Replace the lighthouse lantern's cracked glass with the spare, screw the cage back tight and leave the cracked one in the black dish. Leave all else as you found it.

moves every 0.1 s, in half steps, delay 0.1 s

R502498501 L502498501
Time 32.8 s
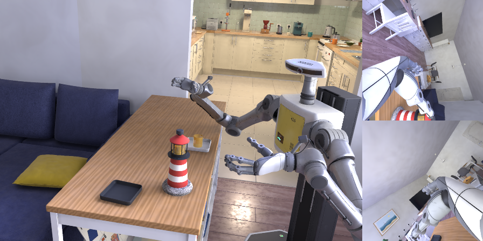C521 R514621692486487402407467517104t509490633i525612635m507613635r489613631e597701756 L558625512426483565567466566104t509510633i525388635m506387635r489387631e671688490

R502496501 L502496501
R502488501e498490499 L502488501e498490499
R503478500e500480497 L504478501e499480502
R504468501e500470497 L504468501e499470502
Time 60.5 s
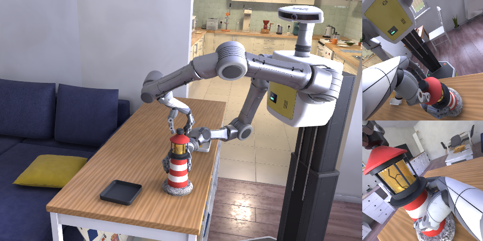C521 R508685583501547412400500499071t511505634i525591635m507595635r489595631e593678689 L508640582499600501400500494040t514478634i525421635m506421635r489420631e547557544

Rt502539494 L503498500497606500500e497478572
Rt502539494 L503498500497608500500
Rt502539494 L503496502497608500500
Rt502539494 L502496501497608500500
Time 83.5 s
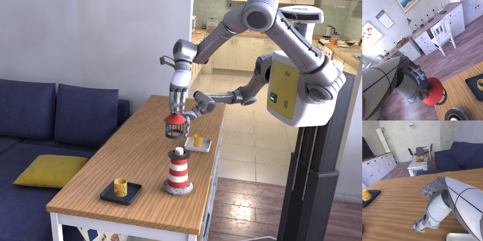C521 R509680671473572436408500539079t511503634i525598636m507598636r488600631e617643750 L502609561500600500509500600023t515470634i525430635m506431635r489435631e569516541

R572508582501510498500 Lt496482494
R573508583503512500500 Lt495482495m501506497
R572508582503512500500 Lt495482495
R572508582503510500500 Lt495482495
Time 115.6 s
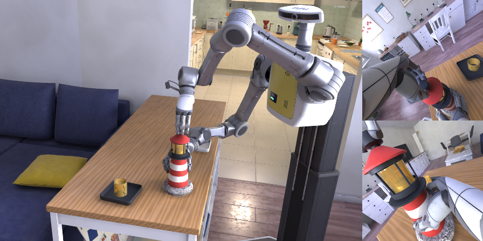C521 R508685583500547412400500500072t511504634i525591636m507594636r489594631e589675694 L508640583500600500506500600023t515469634i525430636m506430635r489435632e556532559

Rt501536496 L504500498500526500500t502479494i498514496e505492496
Rt501537496 L502500497502552501500t502479493i499515495m500507497r500502500
Rt501537496 L501498496502580501500t502478493i499516495
Rt501536496 L501498496500600500500t502474491i498518494m500508497
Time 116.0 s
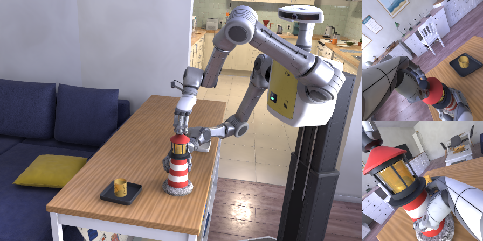C521 R508685583500547412400500500072t511505634i525592636m507594636r489594631e589676694 L508640583500600500542500591023t515469634i525430635m506430635r489436632e558528554

Rt501536496 L502500497500608500500t503471489i497518494m500509497
Rt501536496 L501500498502610501500t503468488i497519493e515516377
Rt501536496 L501498498503608500500t503469488
Rt501536496 L502500497503610500500t503469488
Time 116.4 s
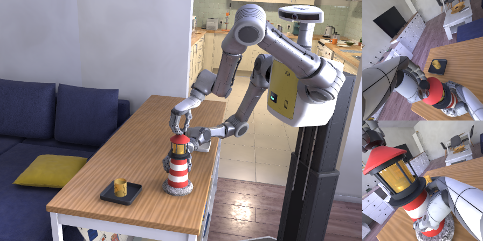C521 R508685583500547412400500500072t511505634i525591636m507594636r489594631e589676694 L508640583501600499595500532022t515469634i524430635m506431635r489436632e562528532

Rt501536496 L501500498504610501500t503469488e531530386
Rt501536496 L501500498504610501500t503469488
Rt501536496 L501500498503610500500t503469488
Rt501536496 L501500498503610500500t503469488
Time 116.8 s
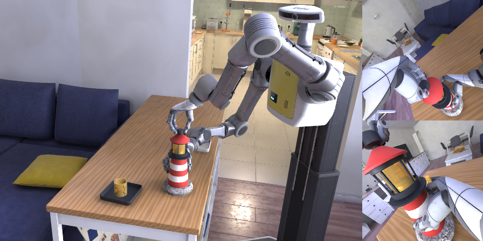C521 R508685583500547412400500500072t511505634i525591636m507594636r489594631e589675694 L508640583500600499587499451022t515469634i524430635m506431635r489436632e568533513

Rt501536496 L500498500503608500500t503469488
Rt501536496 L500500500503608500500t503469488e480516518
Rt501536496 L499500502503610500500t502469488
Rt501536496 L500498500501610498500t502469488e456550530
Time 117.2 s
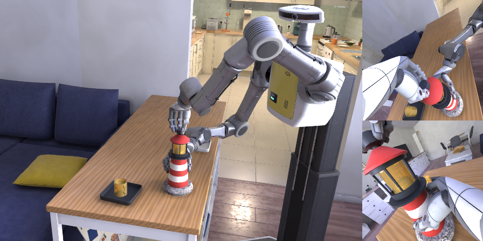C521 R508685583500547412400500500072t511505634i525591636m507594636r489594631e589676694 L508640582499600500524500403022t515469634i524430635m506431635r489436632e565536515

Rt501536496 L500498503501610498500t502469488e451576524
Rt501536496 L502498501498608499500t502469488e446584533
Rt501537496 L502500501498608499500t502469488
Rt501537496 L502500501498608499500t502469488
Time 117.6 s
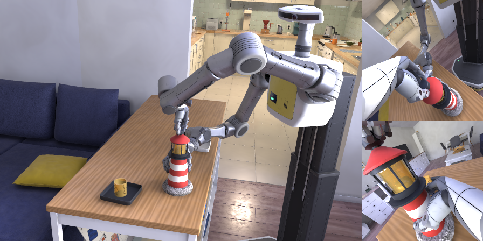C521 R508685583500547412400500500072t511504634i525591636m507594636r489594631e589676694 L508640582499600500445500416022t515469634i524430635m506431635r489436632e555550522

Rt501536496 L502500501498610499500t502469488
Rt500536496 L502500501498610499500t502469488
Rt500536496 L503500502498610499500t502469488
Rt500536496 L504500501498610499500t502469488
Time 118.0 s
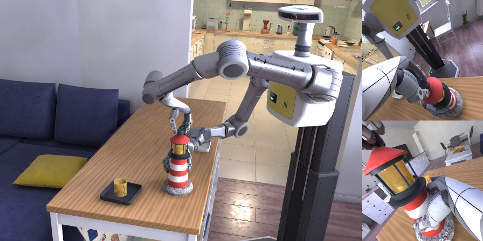C521 R508685583500547412400500500072t511504634i525591636m507594636r489594631e589676693 L508640583500600501401500483022t515469634i524430635m506431635r489436632e548556540

Rt500537496 L504500501498610499500t502469488
Rt500537496 L504500501497610500500t502469488e497480572
Rt500536496 L504498501499610502500t502469488
Rt500536495 L504498501499608502500t502469488
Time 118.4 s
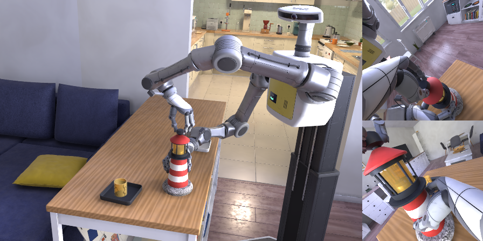C521 R508685583500547412400500500072t511505634i525591636m507594636r489594631e589676693 L508640583500600501421499561022t515469634i524430635m506431635r489436632e548551554

Rt500536495 L503500500497608500500t502469488e515452531
Rt500536496i499480498 L503498500498610499500t502469488
Rt500536496 L504498498500610500500t502469488
Rt500536496 L504500498500610500500t502469488e524446490
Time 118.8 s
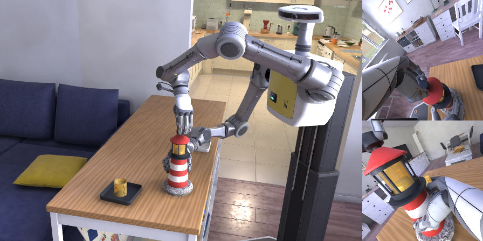C521 R508685583500547412400500500072t511505634i525591636m507594636r489594631e589675693 L508640583500600500491500600022t515469634i524430635m506431635r489436632e552540556

Rt500536495 L504498498500610500500t502469488
Rt500536495 L504498498500610500500t501469488
Rt500536495 L502498497502608501500t501469488
Rt500536496 L502498497502608501500t501469488e528468441
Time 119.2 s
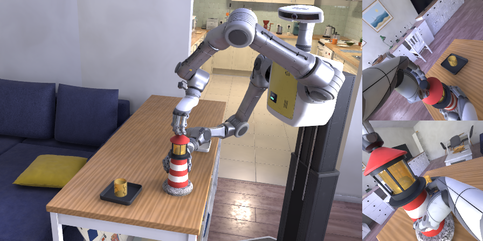C521 R508685583500547412400500500072t511505634i525592636m507594636r489594631e589676693 L508640583500600500567500574022t515469634i524430635m506431635r489436632e557529549

Rt500536496 L501498498502610501500t501469488m500508497
Rt500536496 L501498498502610501500t501469488
Rt500536495 L501498498502610501500t501469488e527498416
Rt500536496 L501498498502602501500t501469488e525494442
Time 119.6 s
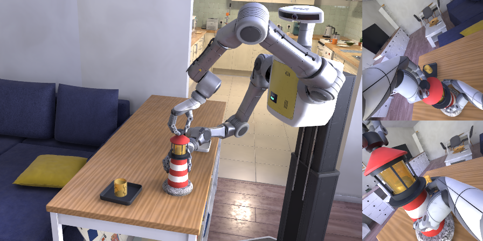C521 R508685583500547412400500500072t511505634i525591636m507594636r489594631e589676693 L508640583500600499600500500022t515469634i524430635m506431635r489436632e563525533

Rt500536496r500494500 L503500500501580498500t501469488e517484483
Rt500536496 L504502501501562498500t501469488e507468542
Rt500536496 L500500500503554502500t501470488
Rt500536496 L499498502503558502500t501470488e496466628
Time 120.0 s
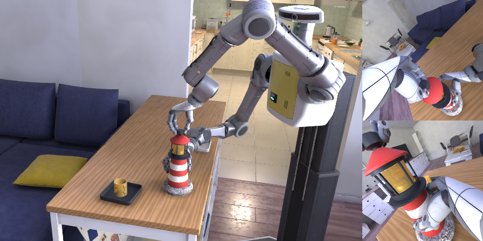C521 R508685583500547412400500500072t511505634i525591636m507594636r489594631e589675694 L508640583500600499586500450022t515469634i524430635m506431635r489436632e566519539

Rt500536496 L499498502502578501500t501470488i498520493e489496583
Rt500536495 L500498500500594497500t501469488e480522525
Rt500536495 L501498498500592497500t501469488
Rt500536495 L501498498501582498500t501469488
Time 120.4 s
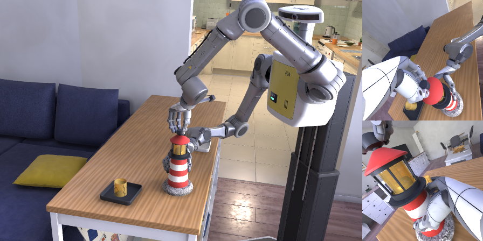C521 R508685583500547412400500500072t511504634i525591636m507594636r489594631e589676693 L508640582500600500540500408022t515469634i525430635m506431635r489436632e563520548

Rt500536496 L502498501500568500500t501469488
Rt500536496 L502498501500558500500t501470488
Rt500536496 L502498501500548500500t500470488
Rt500536496 L502498501500540500500t500470488
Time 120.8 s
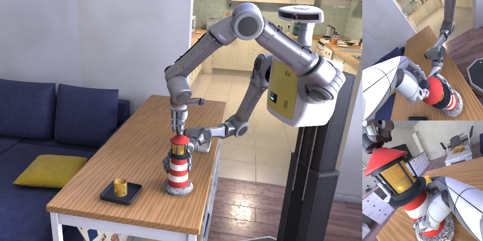C521 R508685583500547412400500500072t511504634i525591636m507594636r489594631e589676693 L508640582500600500496500400022t515469634i524430636m505431635r489436632e559526549

Rt500536496 L502498501500534500500t500470488
Rt500536496 L500498503500528500500t500470489
Rt500536496 L500498503500516500500t500470489
Rt500536496 Lt500470489i498521493
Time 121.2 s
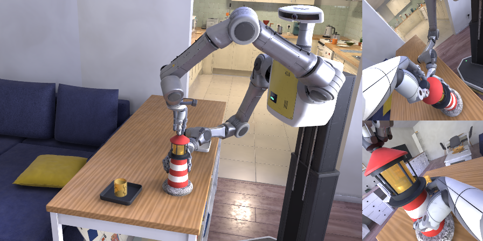C521 R508685583500547412400500501072t511504634i525591636m507594636r489594631e590676693 L508640582500600500477500403022t516468634i524430636m505431635r489436632e558529549

Rt500536496 Lt500470488
Rt500536496 Lt500470488
Rt500526498i499486499m500493499r500496500 Lt499479493i499515495m501506498
Rt500508500i500496500m500498500r500499500 Lt500494499i500504499m500502500
Rt500499500i500501500m500501500r500501500 Lt500501500i499500500m500499500
Li499499500r500499500
Ri500501500m500501500r500501500 L503498500500502500500m500499500r500498500
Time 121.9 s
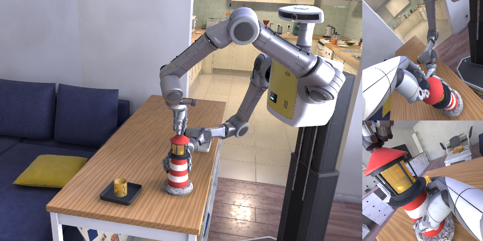C521 R508685583500547412400500500076t511502634i525593636m507596636r489595631e589676693 L508640583500600500477500403026t515471634i524429636m505430635r489436632e558529550

Rt500499500m500501500r500501500 L503498500t500499500i500499500m500499500r500498500
Rt500497500i500503500m500503500r500504500 Lt500502500i500496500m500496500r500496500
Rt499494500i500510500m500507500r500508500 Lt499506500i500493500m500493500r500491500
Rt499493500i500512500m500509500r500510500 Lt498510499i500491499m501490500r500489500
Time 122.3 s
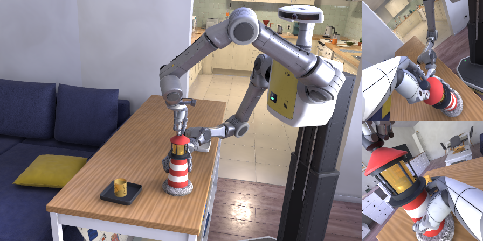C521 R508685583500547412400500500084t510499634i526598636m507599636r489600631e589676693 L508640583500600500477500403033t515474634i524424636m505425635r489431632e558529550

Rt499492500i499512500m500510500r500511500 Lt498510500i500491500m501489500r500488500
Rt499494499i499508499m500510499r500510500 Lt498510500i500491500m501489500r500487500
Ri500505499 Lt498509500i500490500m500489500r500486500
Lt498510500i500490500m500489500r500486500
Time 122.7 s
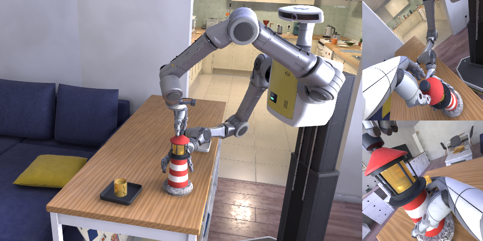C521 R508685583500547412400500500104t509490633i525609636m507612635r489613631e589676694 L508640583500600500476500403059t513487634i524412636m506411635r489414632e558529550

Ri500503499 Lt498510500i500489500m500489500r500487500
Lt498510500i500490500m500491500r500489500
Lt499506500
hold
